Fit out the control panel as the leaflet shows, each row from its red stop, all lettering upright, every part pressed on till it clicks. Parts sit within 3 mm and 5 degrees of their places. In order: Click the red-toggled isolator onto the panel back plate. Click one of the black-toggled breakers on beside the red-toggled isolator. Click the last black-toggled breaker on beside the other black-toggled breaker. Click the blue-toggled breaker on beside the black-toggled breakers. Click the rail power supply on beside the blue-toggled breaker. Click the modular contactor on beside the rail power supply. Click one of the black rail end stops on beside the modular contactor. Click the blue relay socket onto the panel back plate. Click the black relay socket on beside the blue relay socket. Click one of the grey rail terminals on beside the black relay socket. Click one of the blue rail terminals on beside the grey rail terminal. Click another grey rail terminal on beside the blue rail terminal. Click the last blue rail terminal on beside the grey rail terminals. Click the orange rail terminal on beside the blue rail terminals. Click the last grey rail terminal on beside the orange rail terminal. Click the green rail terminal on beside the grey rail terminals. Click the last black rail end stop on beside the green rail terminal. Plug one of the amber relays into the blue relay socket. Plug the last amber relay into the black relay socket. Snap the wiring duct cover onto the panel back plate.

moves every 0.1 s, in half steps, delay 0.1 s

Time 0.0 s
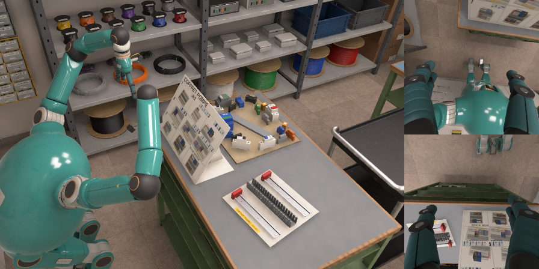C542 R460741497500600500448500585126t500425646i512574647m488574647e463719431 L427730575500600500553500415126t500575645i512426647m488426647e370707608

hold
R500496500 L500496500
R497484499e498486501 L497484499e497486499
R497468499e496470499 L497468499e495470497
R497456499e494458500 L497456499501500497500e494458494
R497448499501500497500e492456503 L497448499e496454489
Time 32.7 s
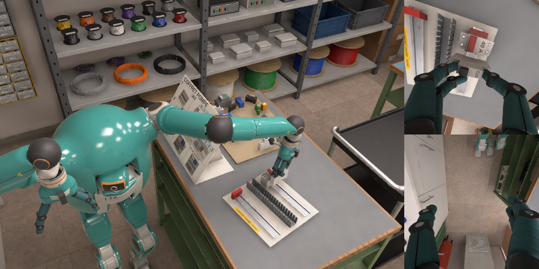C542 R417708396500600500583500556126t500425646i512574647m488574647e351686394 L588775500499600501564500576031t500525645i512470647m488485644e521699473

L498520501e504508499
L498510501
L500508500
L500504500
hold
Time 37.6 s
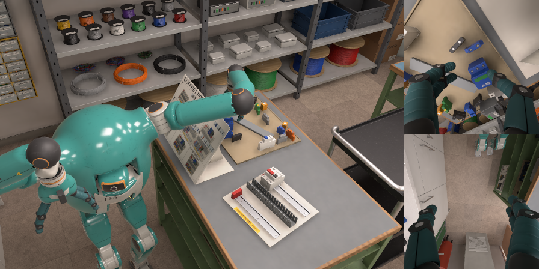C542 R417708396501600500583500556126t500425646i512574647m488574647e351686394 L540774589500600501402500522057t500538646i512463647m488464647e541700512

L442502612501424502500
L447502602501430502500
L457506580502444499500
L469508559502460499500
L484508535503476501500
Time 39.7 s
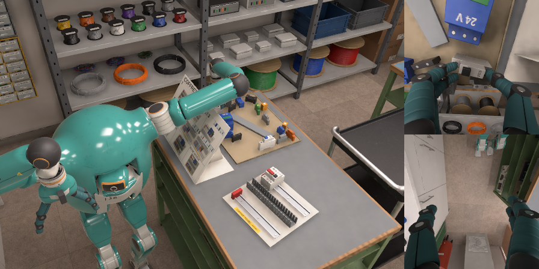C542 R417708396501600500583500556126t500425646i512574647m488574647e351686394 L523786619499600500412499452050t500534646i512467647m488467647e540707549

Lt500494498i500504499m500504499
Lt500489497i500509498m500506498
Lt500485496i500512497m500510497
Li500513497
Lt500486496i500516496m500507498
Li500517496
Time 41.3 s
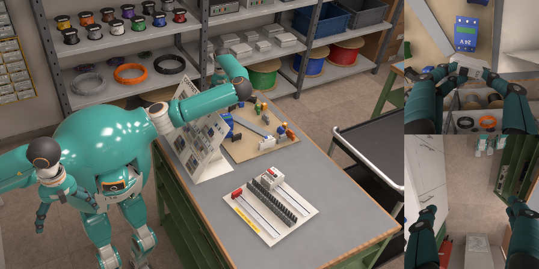C542 R417708396501600499583500556126t500425646i512574647m488574647e351686394 L528766610499600501404500471030t500525645i512469647m488486643e543704536

L559484390498572501500
L560490390498572501500
L560492388498572501500
L560492388498572501500e463482401
L560492388498572501500
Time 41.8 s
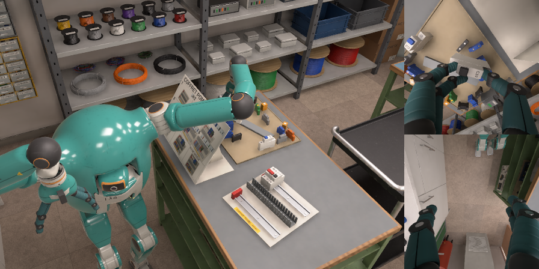C542 R417708396500600499583500556126t500425646i512574647m488574647e351686394 L545761580499600501407499537030t500525645i512469647m488486643e539701505

L558492388500572500500
L559492390500572500500
L560492390498572501500
L560490388497572499500
L560490388497572499500e458488455
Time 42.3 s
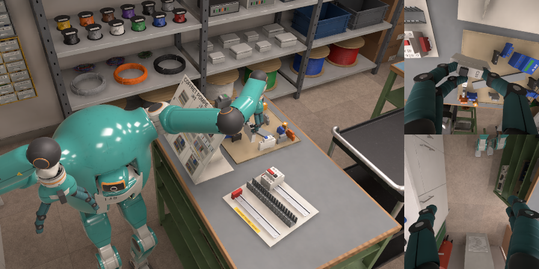C542 R417708396501600500583500556126t500425646i512574647m488574647e351686394 L561760550499600501452498588030t500525645i512469647m488486643e528698483

L560492390498572501500e463488466
L560492390498572501500e470492474
L558492388500572500500e481498481
L559498390499570498500
L557520393497568499500
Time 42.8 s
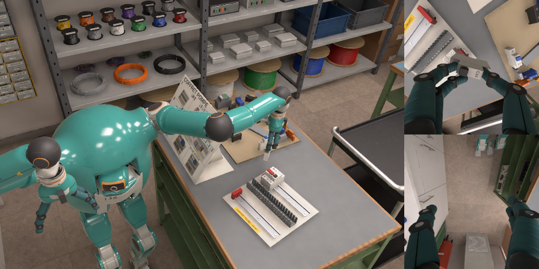C542 R417708396501600499583500556126t500425646i512574647m488574647e351686394 L578757519499600501519499598030t500525645i512469647m488486643e519697474

L552540403498562501500
L538568431498546501500
L522584459497528499500
L511576482499512498500
L503558495499504498500
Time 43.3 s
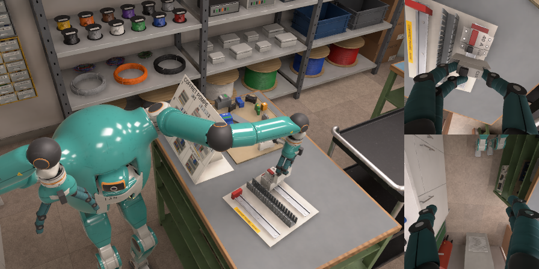C542 R417708396501600500583500556126t500425646i512574647m488574647e351686394 L590771497498600501563500577030t500525645i512469647m488486643e521706471

L500536500
L500520500
L501510502t500489497i500519495
L501508502
hold
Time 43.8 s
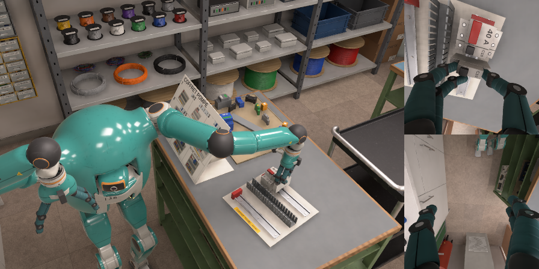C542 R417708396501600500583500556126t500425646i512574647m488574647e351686394 L591781497499600501565500576030t500525645i512469647m488486643e522711469

Lt500487496i500520494m500501500
hold
hold
L497502505501500502500
L492504509
L491508511
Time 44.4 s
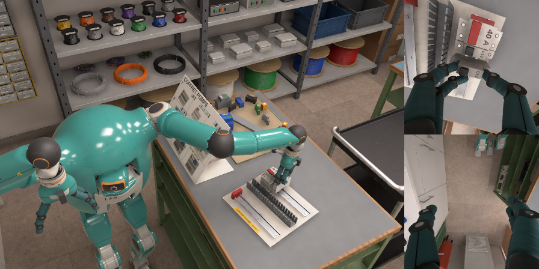C542 R417708396501600500583500556126t500425646i512574647m488574647e351686394 L591782497499600501565500576030t500525645i512470647m488487643e522711470

L493510511499500503500e504496505
L494514508e504498505
L497514505
L499514503
L500514500
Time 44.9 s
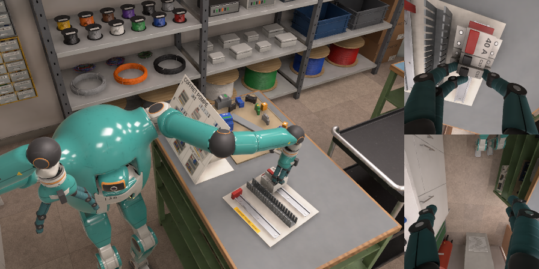C542 R417708396501600500583500556126t500425646i512574647m488574647e351686394 L589785500497600500565501576030t500525645i512470647m488487643e523711470

L500514500
L500516500
L499518498
L499518498t500488497i500518496
Lt500486496i500518497
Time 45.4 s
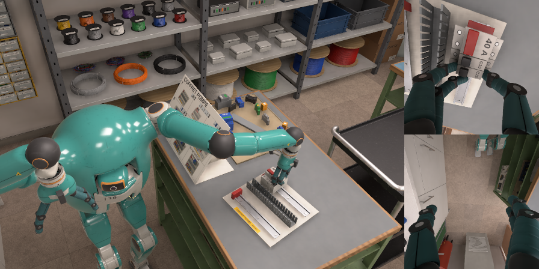C542 R417708396501600500583500556126t500425646i512574647m488574647e351686394 L589786500498600501565501576029t500524644i512469646m488487643e523712470

hold
L498508501
L497500499
L499496498
L499492498
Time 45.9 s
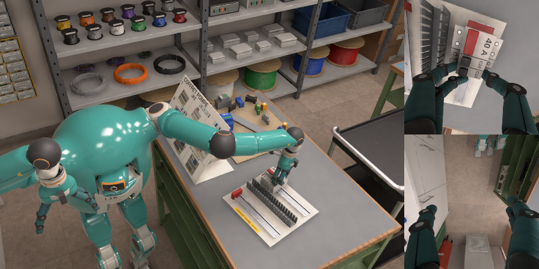C542 R417708396500600500583500556126t500425646i512574647m488574647e351686394 L589786500497600501565501576029t500524645i512469647m488487643e523712470

hold
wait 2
Lt500489497i500514497
L497498499t500496499i500505499
Lt500501500i500499500m500499500
L500496500t500502500i500498500m500498500
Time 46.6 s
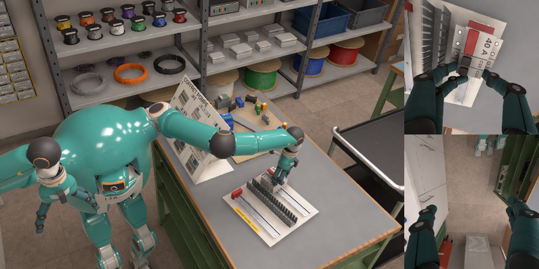C542 R417708396501600499583500556126t500425646i512574647m488574647e351686394 L589786500497600501565501576031t500525645i512469648m488487643e523712470

L500488500t500503500i500496500m500496501
L499480504t500499499i500499500m500499500
L497464524500502500500t500504500i500496500m500494501
L495450550500504500500t500509500i500493499m500483502
L493458580500508500500t500510500i500495499m500482502
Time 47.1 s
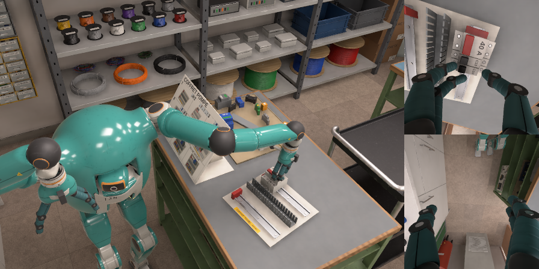C542 R417708396501600500583500556126t500425646i512574647m488574647e351686394 L589779503498600500566501575038t500529645i512465648m488482644e523709471

L491476608501512497500t500507500i500500499m500485502
L493490620501514497500
L491498621500514500500m500496501e537480561
L491502621500512500500m500498500e536484564
L490502617501512497500e535486568
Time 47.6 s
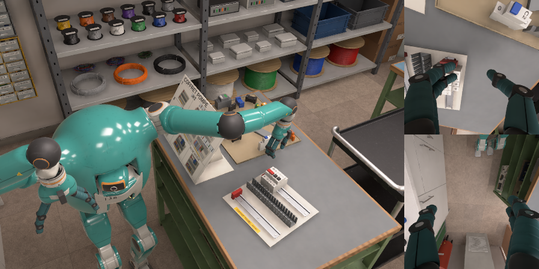C542 R417708396501600500583500556126t500425646i512574647m488574647e351686394 L586774533498600500574501568056t500537645i512463647m488465647e530702483

L490504609501512497500m500499500e529492562
L492504597501510497500
L495508573502508499500
L496508552502506499500
L499508530
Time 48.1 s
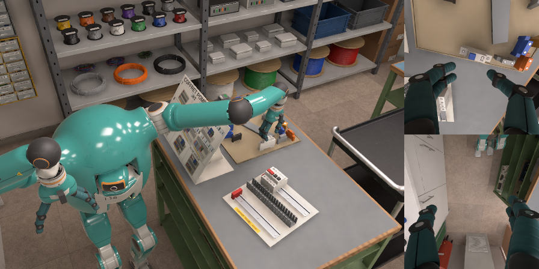C542 R417708396501600500583500556126t500425646i512574647m488574647e351686394 L584776558499600501580500560057t500537645i512463647m488464647e537701500

L501506515500502500500
L501506504
L500508500
hold
hold
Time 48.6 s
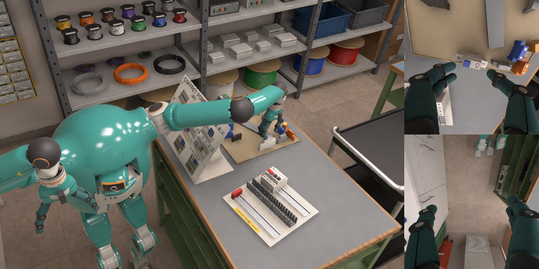C542 R417708396501600500583500556126t500425646i512574647m488574647e351686394 L583778561499600501581500559057t500537645i512463647m488464647e539701503

hold
L500510500
L499520498
L500528500
L500530500
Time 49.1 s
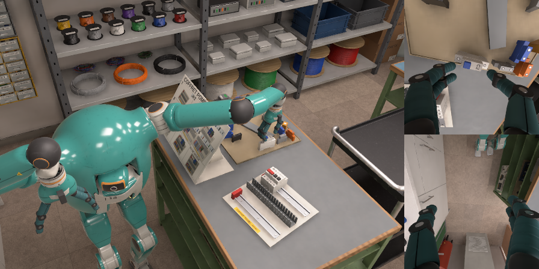C542 R417708396501600500583500556126t500425646i512574647m488574647e351686394 L583780561499600501581500559057t500537645i512463647m488464647e539702503

L500528500
L500524500t500496500i500504500m500504500
L500516500t500488500i500512500m500512500
L500508500i500512500m500512500
Lt500498500i500502500m500502500
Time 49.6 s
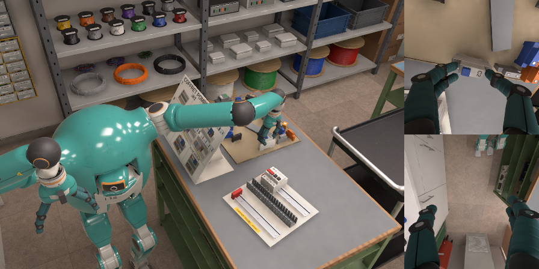C542 R417708396501600500583500556126t500425646i512574647m488574647e351686394 L583787561499600501581500559044t500531645i512469647m488470647e541705503

Lt500495499i500504499m500503499
Lt500489497i500509498m500506498
Lt500485495i500511497m500510497
Lt500488496i500512497
Lt500486496i500516496m500507498
Lt500488497
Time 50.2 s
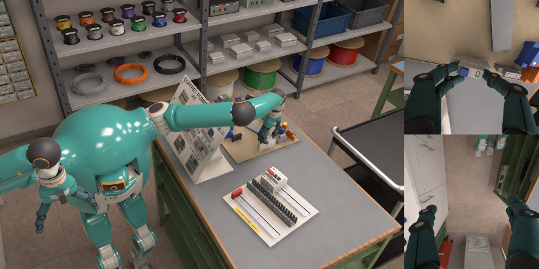C542 R417708396501600500583500556126t500425646i512574647m488574647e351686394 L583787561499600501581500559034t500525644i512470647m488481644e541705503

Li500517496m500503500
L499498498i500518496
L499490498
L501476491
L505454465500496500500
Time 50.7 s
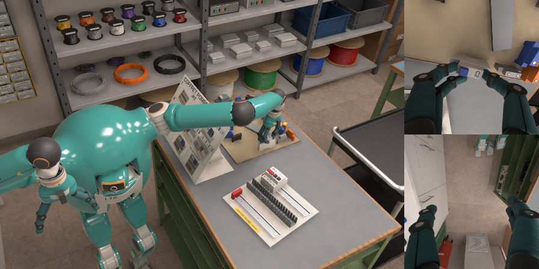C542 R417708396501600500583500556126t500425646i512574647m488574647e351686394 L583786561499600501581500559031t500525645i512469647m488485644e540705503

L509438432500492500500
L512436401500490500500
L514440384501488502500
L516446377501488502500
L518450376501488502500
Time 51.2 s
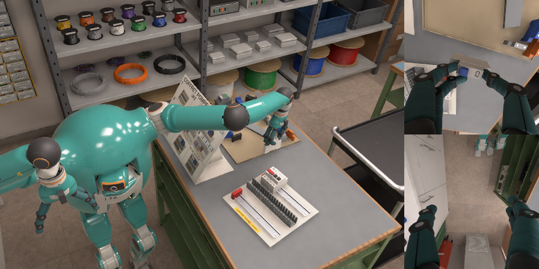C542 R417708396501600500583500556126t500425646i512574647m488574647e351686394 L586771541500600501576499565031t500525645i512469647m488485644e533700489

L518450376498488501500
L517454374498488501500
L517472374498488501500
L516502381499488503500e482518470
L511550412499490503500e492532475
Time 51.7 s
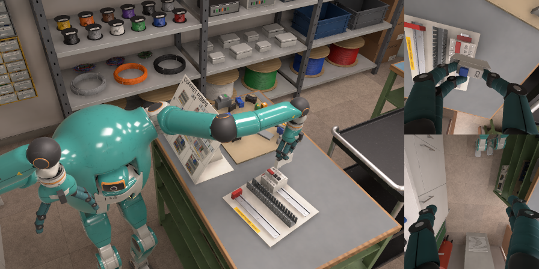C542 R417708396501600500583500556126t500425646i512574647m488574647e351686394 L592760506499600501568500573031t500525645i512469647m488485644e523701476

L508586447
L503588478499498498500
L501568496
L500540500
L501522502
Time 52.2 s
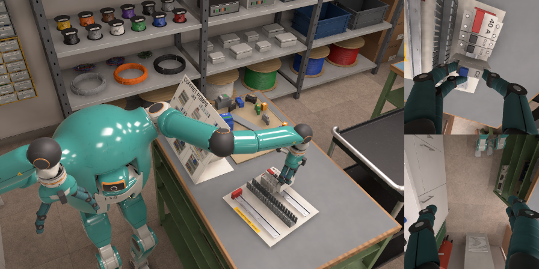C542 R417708396500600500583500556126t500425646i512574647m488574647e351686394 L594778493499600501564500576031t500525645i512469647m488485644e523711470

L500512500
L500508500t500488497i500519495m500501500
L500504500
hold
hold
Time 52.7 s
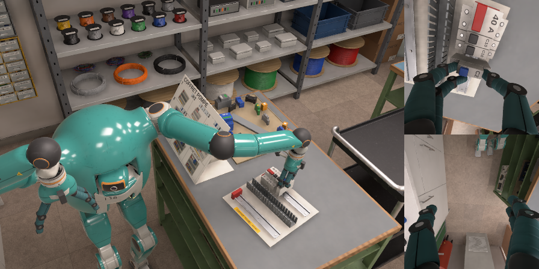C542 R417708396501600500583500556126t500425646i512574647m488574647e351686394 L594781493499600501565500576031t500525645i512469647m488485644e523713470

L497502505499500503500
L493506511
L492508513
L493510511501500502500
L496512508
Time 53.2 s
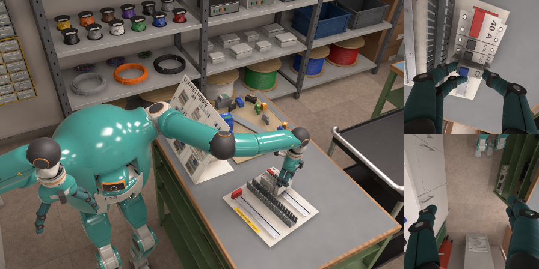C542 R417708396501600500583500556126t500425646i512574647m488574647e351686394 L592783495498600501565501576030t500525645i512469647m488486644e524713470

L497514505
L499514503
L498514501
L500514500
L500518500
